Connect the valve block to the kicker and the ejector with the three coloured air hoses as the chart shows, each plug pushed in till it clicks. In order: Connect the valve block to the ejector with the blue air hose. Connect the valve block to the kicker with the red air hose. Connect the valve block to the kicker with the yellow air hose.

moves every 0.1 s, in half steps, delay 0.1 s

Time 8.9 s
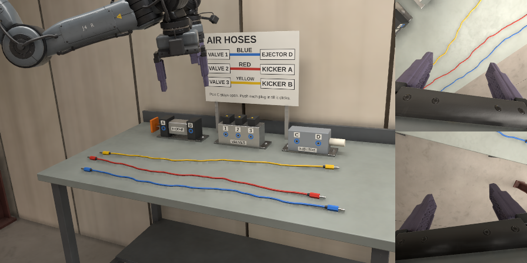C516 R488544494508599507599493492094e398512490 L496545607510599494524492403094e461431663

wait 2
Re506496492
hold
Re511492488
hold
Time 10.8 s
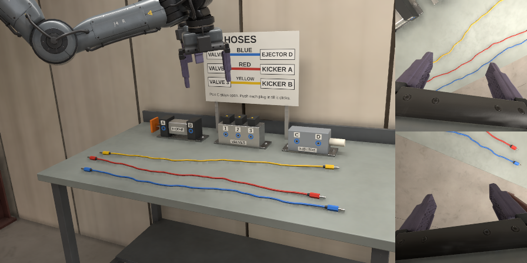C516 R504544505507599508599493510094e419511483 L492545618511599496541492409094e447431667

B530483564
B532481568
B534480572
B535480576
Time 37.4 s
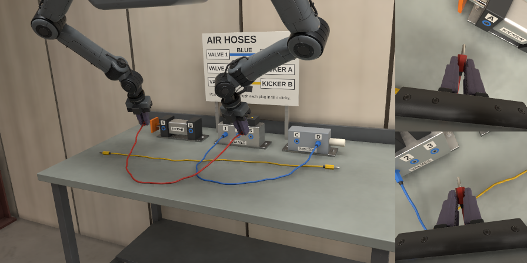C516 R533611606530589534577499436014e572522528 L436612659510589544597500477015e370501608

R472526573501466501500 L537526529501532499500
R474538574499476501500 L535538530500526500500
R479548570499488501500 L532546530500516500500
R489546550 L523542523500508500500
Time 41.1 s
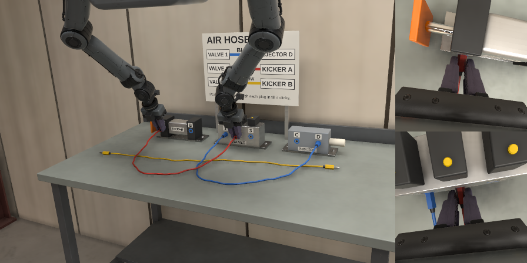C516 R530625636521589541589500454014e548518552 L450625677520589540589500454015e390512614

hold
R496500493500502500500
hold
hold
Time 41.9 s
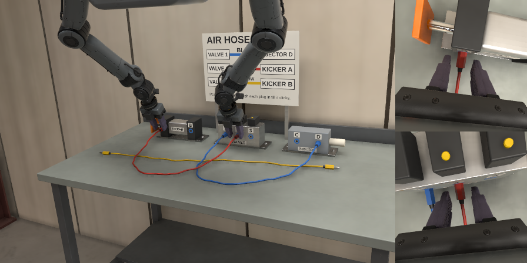C516 R530624634521589540589500454036e549518551 L449623675520589540589500455037e389511614

R532462461500508500500 L473468476500476500500
R545468454499518499500 L470474473500468500500
R548476455500528500500 L467480475500464500500
R548482455500532500500 L464484478500462500500
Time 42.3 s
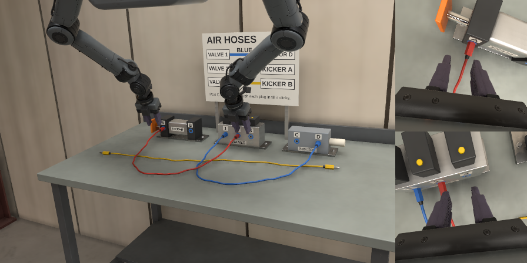C516 R537616625525589538584500445036e563517545 L443616670512589543596500473037e380507611

R551486452500532500500 L466486477500462500500
R552490453500532500500 L465488475500462500500
R552492453499532499500 L465492472500462500500
R551494455499532499500 L463494471500464500500
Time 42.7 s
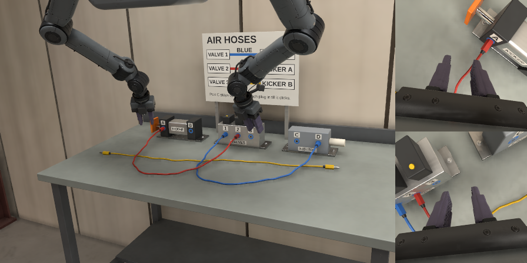C516 R549613615533589531568500426036e570519535 L435613664499589545600500502037e375506608

R551494455501532499500 L463494474500464500500
R552496453501532499500 L463496474501462501500
R554498455500532500500 L463498474500462503500
R552500453500532500500 L463498471499462501500
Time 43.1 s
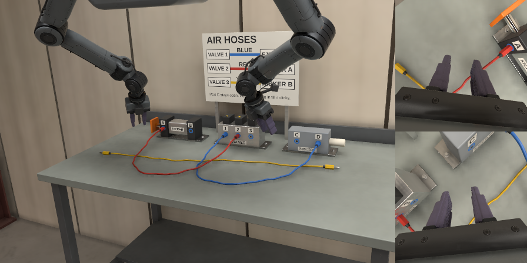C516 R560612605540589522548500412036e574521526 L427612658486589543595500530037e372507604

R551500455499530499500 L462498472500462500500
R551500455499530499500 L463500471500464500500
R551500455500532500500 L463502471500464500500
R552502453500532500500 L463504471500462500500
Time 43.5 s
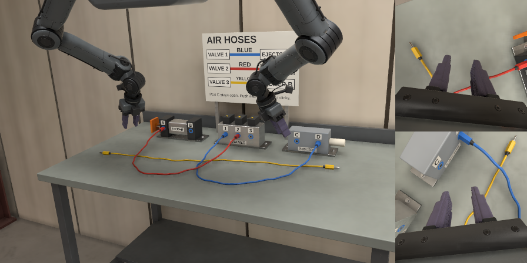C516 R571612595545589511525500403036e576523517 L419612652475589538583500556037e370510600

R552504453499532499500 L463504471500462500500
R552504456499532499500 L463504471499462501500
R551506455500532500500 L463506471499462501500
R551508455501532499500 L465508470500464500500
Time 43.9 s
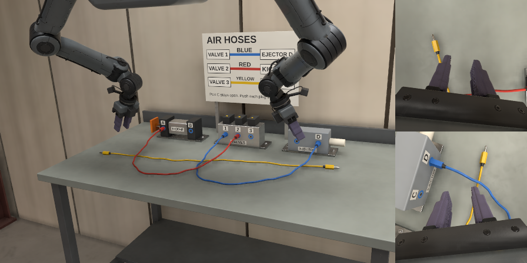C516 R583613585546589500501499400036e575525510 L411613645465589528563500577037e370514592

R549510456501532499500 L465510470500464500500
R546512459499530499500 L468512473500462503500
R543514461499526499500 L473516476500464503500
R530512473500520500500 L481516482500474500500
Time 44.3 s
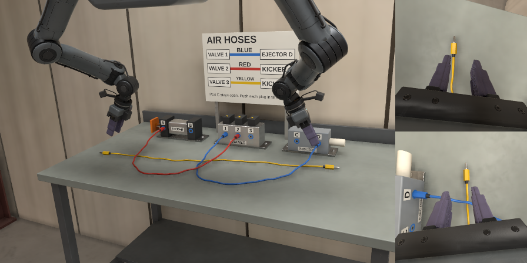C516 R594615576545588489477499403036e575526505 L404615639458589517539500592037e372520584

R515512484500512500500 L488512489500484500500
R504508496500506500500 L495506497500492500500
hold
hold
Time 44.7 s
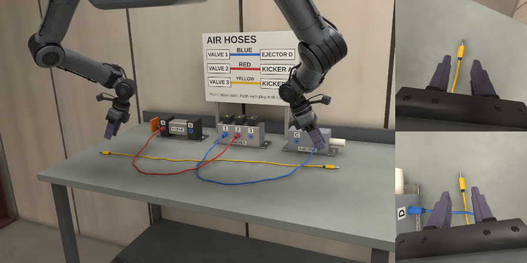C516 R597617573544589485469499405036e574527504 L401617637457589513529500596037e374522581

hold
R507510496 L491510505
R517524493 L483524507
R523548490 L475546508500502500500
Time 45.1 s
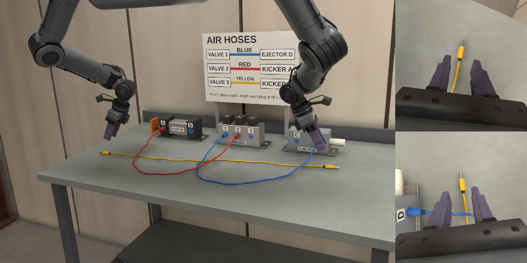C516 R598619572544588485469499405036e574527504 L400619637457589513529501596037e374522581

R528566489500502500500 L473566508500504500500
R520564493 L480562507
R509550498 L490550504
R503534500 L497534500
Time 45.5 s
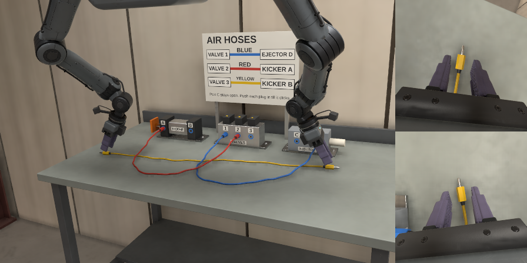C516 R603632570544588484468499405036e574526510 L395632639456589513530501595037e375521587

R501522499 L500522500
L500510500
R499502501
hold
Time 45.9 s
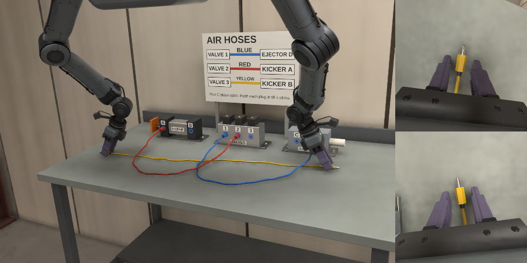C516 R603636570544588485468499405036e572526514 L395636639457589513531501595037e378522588

R500500500500500500464 L500500500500500500464
hold
hold
hold
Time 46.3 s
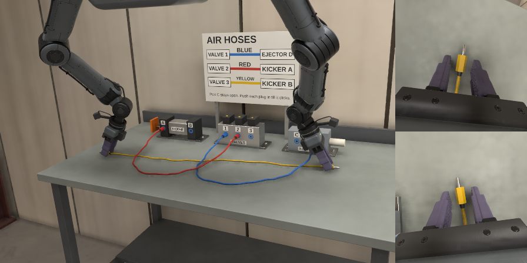C516 R603636570544588485468499405036e572526514 L395636639457589513531501595037e378522588

hold
hold
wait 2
R499498501 L500498500
R496484501 L503484500
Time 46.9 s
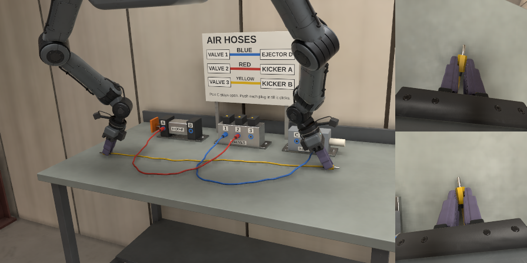C516 R603636570544588485468499405014e572526514 L395636639457589513531501595015e378522588

R491466502 L507466499
R483444505 L517442493
R475428508 L523426490
R477436507 L523436493
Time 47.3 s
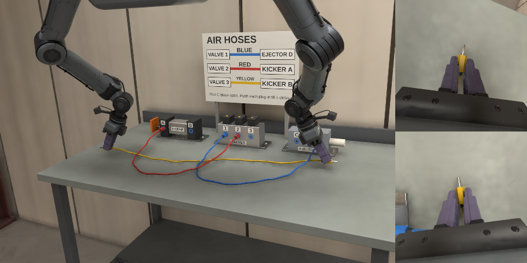C516 R601628571544588485469500405014e575526509 L397628638457589514531500595015e374521586

R484458506 L517458495
R491480502 L510482496
L504496499
hold
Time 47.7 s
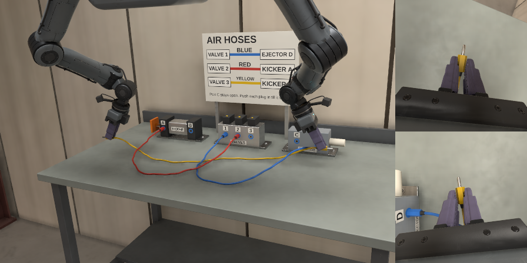C516 R598618572544588485469499405014e574527505 L401619637457589513531501595015e373521582

hold
R492496500500496500500 L506496500500506500500
R483492499500490500500 L515490502500512500500
R472488498500484500500 L527484506500520500500
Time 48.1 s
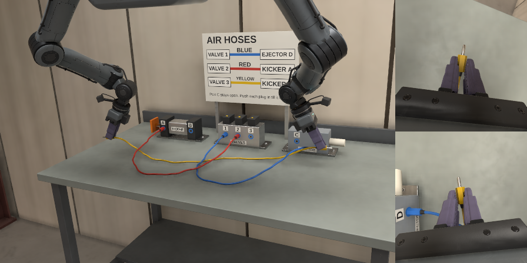C516 R597618572544588485470499405014e574527504 L402618637457589514532501595015e373521582

R462482499500478500500 L539480508500530500500
R454480503500472500500 L545480508500534500500
R449480508501470501500 L549480507499534499500
R448482514501470501500 L549482507499536499500
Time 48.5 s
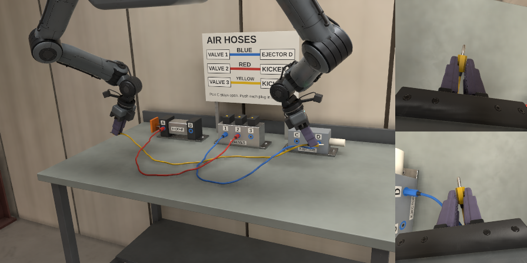C516 R589614572547588493486500401014e576526500 L409614639460589523551501586015e372519586

R445484517499470501500 L550486509501536499500
R446486521499470501500 L552488510501536499500
R446488524500472500500 L553488509499536499500
R449488527500470500500 L555490507499534499500
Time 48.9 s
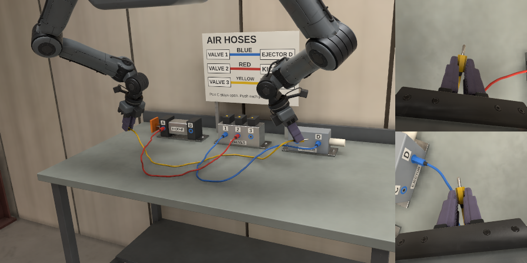C516 R577611576546588504509499400014e578524500 L420611641468589533572500569015e372515593

R449490530501470501500 L552492507500534500500
R450494534501470501500 L553494509500536500500
R450496534500470500500 L553494509500536500500
R451496538499470501500 L553496509500536500500
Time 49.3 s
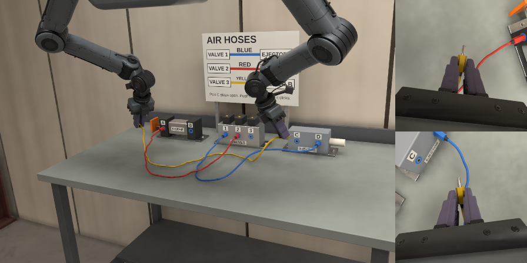C516 R566609582545588514531500405014e581522506 L432609642478589540588501547015e374512600

R454498538499470501500 L555498507500536500500
R455502540501470501500 L555500507500534497500
R455504540501470501500 L553502509500534497500
R456506544500470500500 L553504509500536500500
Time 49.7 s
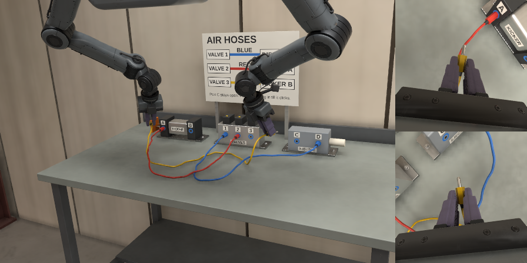C516 R555609590540588524552500415014e581520515 L444609644490589544598500522015e378510607

R458508546500470500500 L556506509500536500500
R463510546500472500500 L553508509499536499500
R466514546501472501500 L553512509499536499500
R467518548501470501500 L552514510500534500500
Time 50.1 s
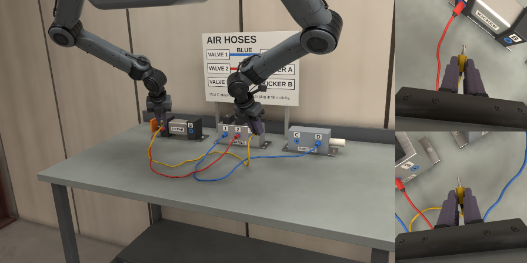C516 R546610600534588532570499429014e579517526 L456610647502589545600500494015e383509612

R470520548500470500500 L552516510501534499500
R473524548500470500500 L548520508500536500500
R479530548500472500500 L545526511500534500500
R490538549501482501500 L547538514499526499500
